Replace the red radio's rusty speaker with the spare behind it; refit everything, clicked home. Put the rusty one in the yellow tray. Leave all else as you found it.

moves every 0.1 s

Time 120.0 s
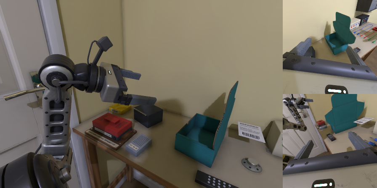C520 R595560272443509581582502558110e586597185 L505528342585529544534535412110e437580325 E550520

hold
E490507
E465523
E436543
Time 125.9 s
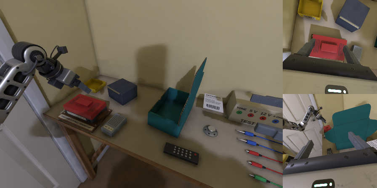C536 R568553308414509551551502586110e595590225 L435579368522586547590501457088e397572287 E526536

L496522505494496502500
L499511501497498501500
hold
hold
hold
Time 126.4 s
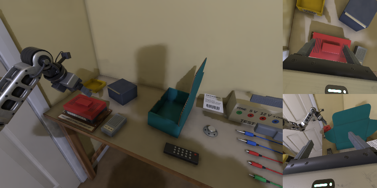C536 R568553308414509551551502586110e595590225 L435583368520588544591500459088e398572288 E526536

L504507495
L507514491
L506519492
L503519496
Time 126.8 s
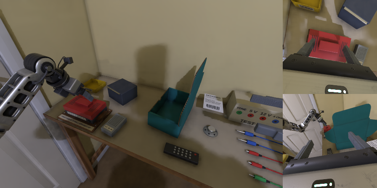C536 R568553308414509551551502586110e595590225 L437588366520588544591500459088e399575285 E526536

L501517499
L500513500
L500508500
hold
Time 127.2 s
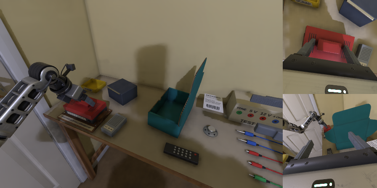C536 R568553308414509551551502586110e595590225 L437594366520588544591500459088e399578282 E526536

hold
L500500500500500499460
L500500500500500499460
L500500499500500500460
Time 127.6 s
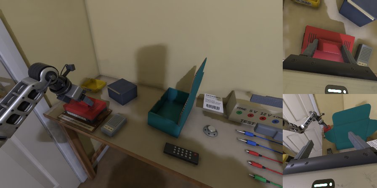C536 R568553308414509551551502586110e595590225 L437594366520587544591500459071e399578282 E526536

L500500499500500500490
L500498500500500500490
L500492500500500500490
L501484499
L502475498
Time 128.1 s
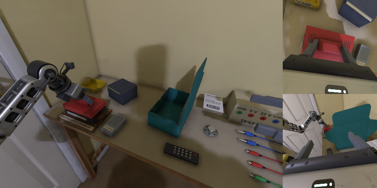C536 R568553308414509551551502586110e595590225 L437591365520587544591500459071e399577283 E526536

L506474496
L519475490e502494512
L532480483e505497513
L540488478e500492511
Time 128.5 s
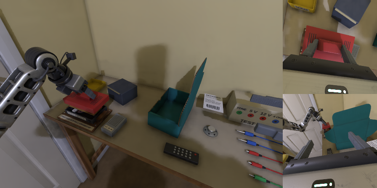C536 R568553308414509551551502586110e595590225 L445581361520587545591500459071e399574288 E526536

L543494475e497487510
L544500473
L545504473e506494514
L545508473e509496517
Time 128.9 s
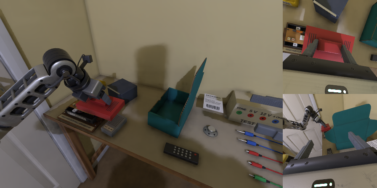C536 R568553308414509551551502586110e595590225 L464580350519587545591500459071e400570294 E526536

L543509474e514498520
L544510474e521503521
L545510474e528503524
L545509476e532502526
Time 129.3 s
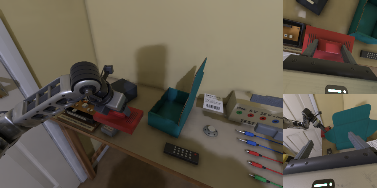C536 R568553308414509551551502586110e595590225 L483584339519587545591500460071e409570303 E526536

L544508478e535500527
L540512483e532498522
L532518489e524498515
L521526494e510499506
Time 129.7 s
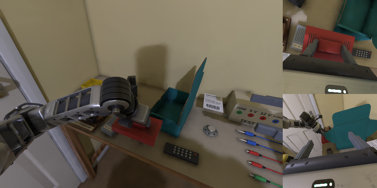C536 R568553308414509551551502586110e595590225 L499590331519587545591500459071e422569313 E526536

L510531497e500505497
L503527499e496507493
L501518499
L500508500
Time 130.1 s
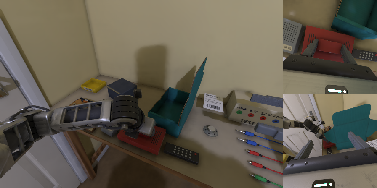C536 R568553308414509551551502586110e595590225 L502600331520587544591500459071e422571311 E526536

hold
hold
hold
L500500500500500500517
hold
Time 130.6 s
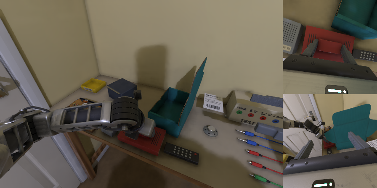C536 R568553308414509551551502586110e595590225 L502601331520587544591500459076e422572311 E526536

hold
hold
L500494500
L499483501
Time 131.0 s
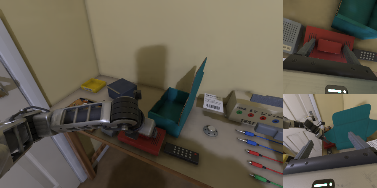C536 R568553308414509551551502586110e595590225 L502600331520587544591500459088e422571311 E526536

L492474507500500500460
L481470515500500500460
L470471522500500500460
L462475524499500500481
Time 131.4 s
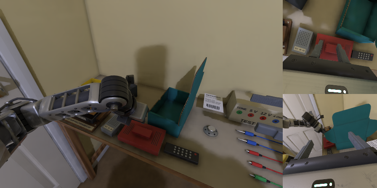C536 R568553308414509551551502586110e595590225 L497590335520587544591500459043e416564312 E526536

L457480523
L453485521
L451490518
L449493516
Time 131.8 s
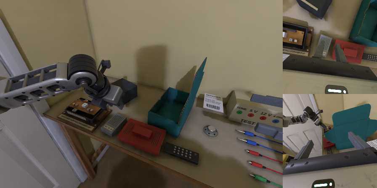C536 R568553308414509551551502586110e595590225 L475581346520588544591499459033e396548302 E526536

L449496515
L449498515500500501500
L450502517
L451506520e493462474
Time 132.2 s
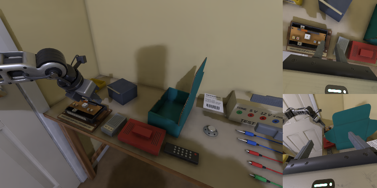C536 R568553308414509551551502586110e595590225 L453581352519588543591500459033e385522286 E526536

L456513524
L465521528
L477526524
L489524515
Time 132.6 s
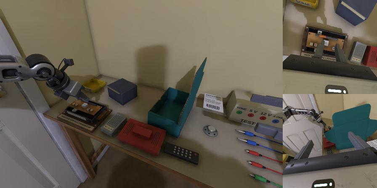C536 R568553308414509551551502586110e595590225 L438589363520588543591500459033e385520284 E526536

L496516507
L499507503
hold
hold
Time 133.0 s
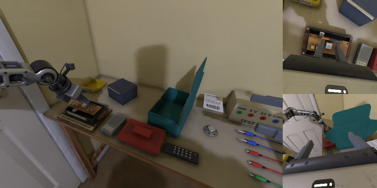C536 R568553308414509551551502586110e595590225 L437593365519588543591500459033e385523286 E526536

L500506500499500500500
L499512500
L499514500
L500510500
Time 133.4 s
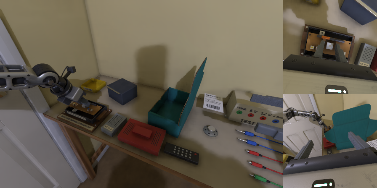C536 R568553308414509551551502586110e595590225 L436597365519588543591500459033e385524287 E526536

L501505500
hold
hold
L500500500500500500467
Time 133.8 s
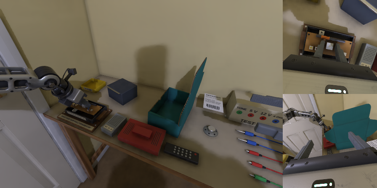C536 R568553308414509551551502586110e595590225 L437598365519588543591500459033e385525287 E526536

hold
hold
hold
L500498499
L500487498
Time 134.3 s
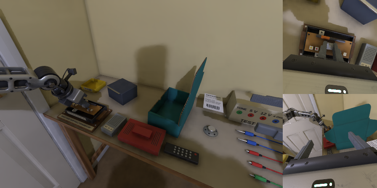C536 R568553308414509551551502586110e595590225 L437598365519588543591500459019e385525287 E526536

L502475496
L509469487
L517469478
L526475471
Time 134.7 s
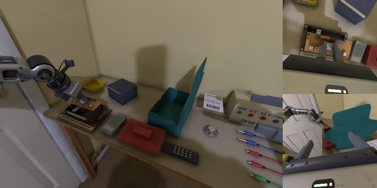C536 R568553308414509551551502586110e595590225 L440586360519588543591500459019e385519283 E526536

L533481469501500500500
L540488473
L545493478500500499500
L547498484
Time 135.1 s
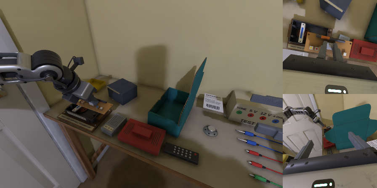C536 R568553308414509551551502586110e595590225 L457580348519588544591500459019e385523287 E526536

L548500488
L549503489e535570542
L549505488
L548508485500500501500
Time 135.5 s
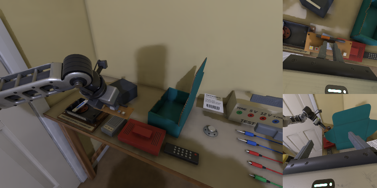C536 R568553308414509551551502586110e595590225 L478582343520588544591500460019e399551304 E526536

L546512482499500501500
L543517479
L539521478
L530524481
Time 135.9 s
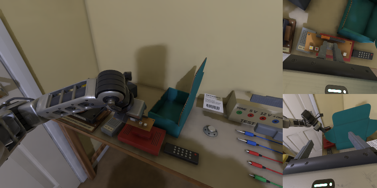C536 R568553308414509551551502586110e595590225 L494587335519588543591500460019e419566313 E526536

L521525486
L511521492
L504514497
L500507499
